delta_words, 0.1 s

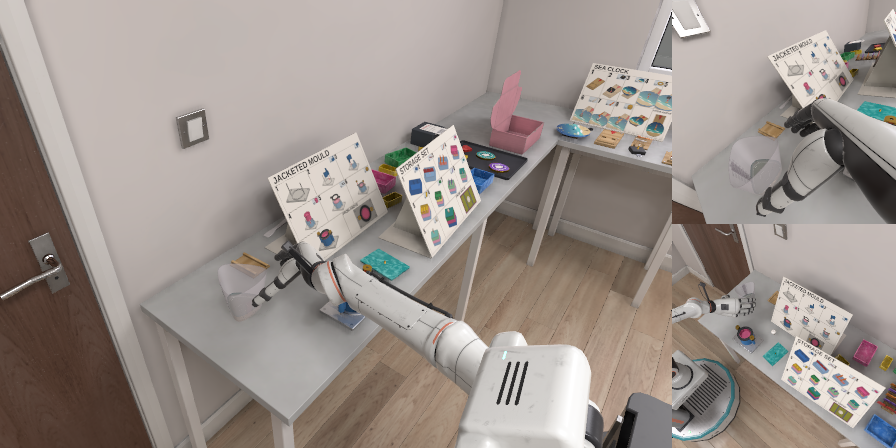R -155 752 875, -73 65 18, 24 0 97, 136, tips 21 -15 175, 30 148 177, 6 149 178, -18 150 173, -40 147 146. Base. Camera 879, 0 56 83, 100 -1 0

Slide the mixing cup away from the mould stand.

R left 10 down 4 near 6 cw 4 tipleft 2t500500500i500500500m500500500r500500500l500500500 B500500500
